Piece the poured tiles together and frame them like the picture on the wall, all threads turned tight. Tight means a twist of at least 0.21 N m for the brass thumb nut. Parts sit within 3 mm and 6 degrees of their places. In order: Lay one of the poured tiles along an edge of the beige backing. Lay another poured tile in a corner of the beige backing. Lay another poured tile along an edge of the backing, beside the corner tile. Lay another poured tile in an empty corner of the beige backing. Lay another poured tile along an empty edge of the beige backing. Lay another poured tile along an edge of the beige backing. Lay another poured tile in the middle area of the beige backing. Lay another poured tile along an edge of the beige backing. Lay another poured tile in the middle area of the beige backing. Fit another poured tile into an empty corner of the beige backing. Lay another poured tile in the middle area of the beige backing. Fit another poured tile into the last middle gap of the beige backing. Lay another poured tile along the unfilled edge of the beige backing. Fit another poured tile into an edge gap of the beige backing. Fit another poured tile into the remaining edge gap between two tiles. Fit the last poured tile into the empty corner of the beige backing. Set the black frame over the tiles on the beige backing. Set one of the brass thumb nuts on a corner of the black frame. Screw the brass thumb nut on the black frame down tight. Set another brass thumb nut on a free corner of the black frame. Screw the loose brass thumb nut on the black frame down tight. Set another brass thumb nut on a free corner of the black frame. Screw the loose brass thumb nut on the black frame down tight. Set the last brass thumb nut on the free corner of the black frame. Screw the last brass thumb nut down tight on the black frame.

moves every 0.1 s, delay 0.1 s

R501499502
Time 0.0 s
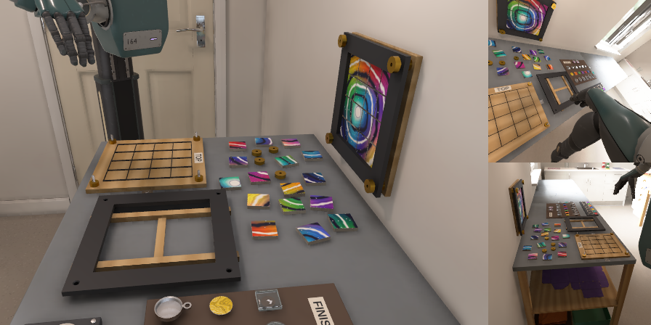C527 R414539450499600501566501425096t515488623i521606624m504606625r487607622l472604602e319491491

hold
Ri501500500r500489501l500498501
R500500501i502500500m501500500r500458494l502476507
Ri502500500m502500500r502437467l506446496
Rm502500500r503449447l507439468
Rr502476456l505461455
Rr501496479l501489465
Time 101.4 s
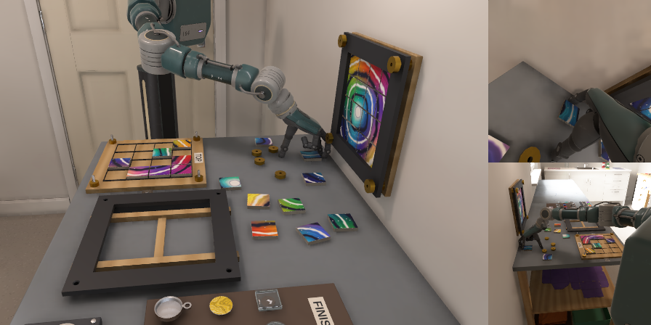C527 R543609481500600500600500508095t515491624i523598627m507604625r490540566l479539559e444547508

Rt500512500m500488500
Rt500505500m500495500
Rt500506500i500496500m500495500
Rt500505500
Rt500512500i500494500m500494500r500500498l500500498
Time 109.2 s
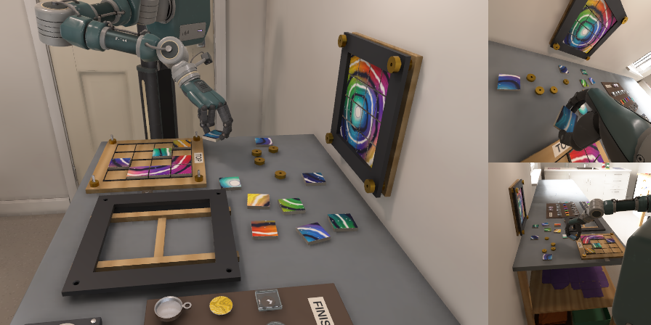C527 R480592476507600495577492436043t516521624i523579625m507579625r490543555l478542551e380530509

R440500499499519499500
R441500498499520499500
R441500498499520500500e467486528
R440500498499520500500
R441500498499520499500
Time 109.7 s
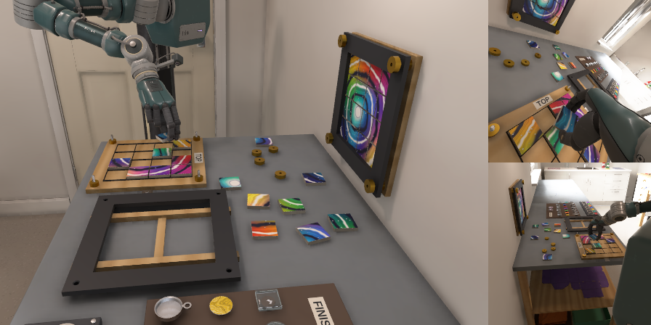C527 R450593474506599491551489415043t516521624i523579625m507579625r490543555l478542551e361521523

R442500498498520500500m499491498
R448502499498519500500
R459507500499519500500
R473510500499517500500
R488508500499511500500
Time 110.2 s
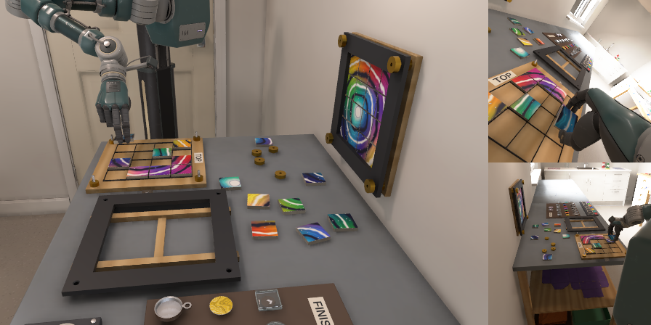C527 R425594472503599487519486403043t516520624i523579625m506578625r490543555l478542551e349516536

hold
hold
R501499501
hold
R501506502500498501500
R503515504500497501500
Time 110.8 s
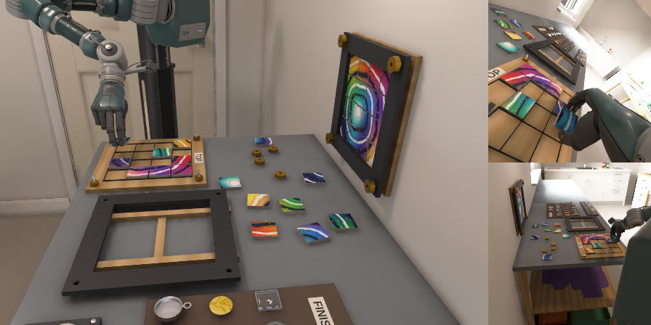C527 R423596472502599486513486402043t516520624i523579625m506578625r490543555l478542551e349516536

R503519504500497500500
R502516502
R501511501
R500507501t501514497i500493500
Rt500506499i500497500m500496499
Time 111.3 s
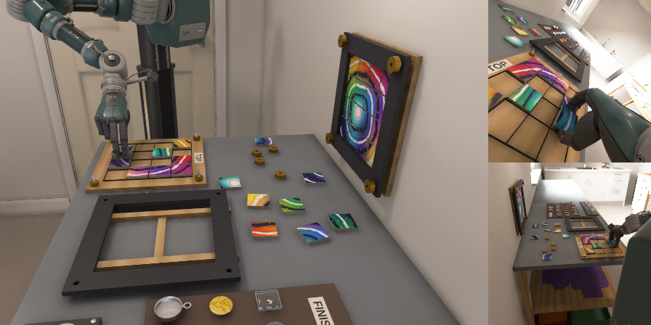C527 R424603473503599486517486402043t516520624i523579625m506578625r490543555l478542551e351517533

R500501501t500499500i500501500m500501500
Rt500499500
Rt500499500i500502500m500502500
Rt500498500i500502500m500502500
Rt500497500i500504500m500504500
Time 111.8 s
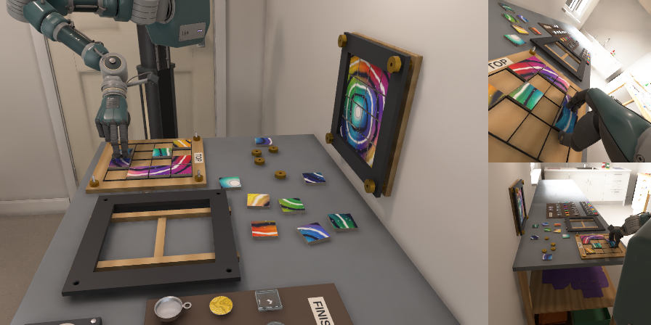C527 R423604473503599486516486402047t516518624i523580625m506580625r490543555l478542551e352518532

Rt500495500i500503500m500503500r500499501l500499501
Rt500495500i500501500m500501500r500499502
Ri500499500m500499500r500498506l501498505
Rt500497500
Rt500497500i500499500r500499504
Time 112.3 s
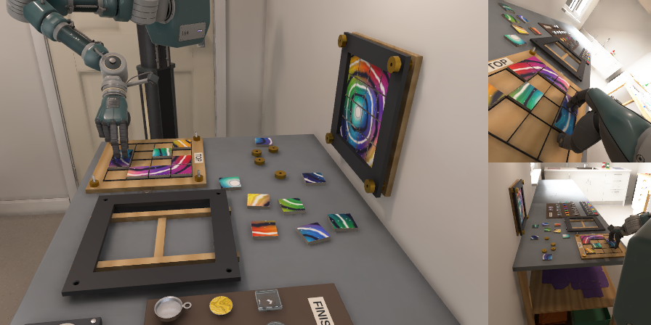C527 R423604473503599486516486402055t515513624i523583625m506583625r490542558l478540552e352518532

hold
hold
R500487500t499495500i500503500m500503500r500500502l500500501
R499475497501501500500t499494500l500500502
R495468484502503500500t500497500r500500502e496499507
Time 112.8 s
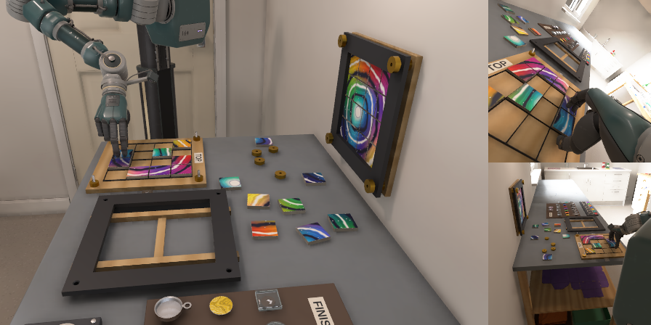C527 R423601472503599486516486402060t515509624i523584625m506584625r490541563l478539556e351517533

R491472469502504501500r500500502l500500502
R488481455502505501500t500501500
R486492449503505500500r500500502l501500502
R485499446503505500500
R485500446502505500500
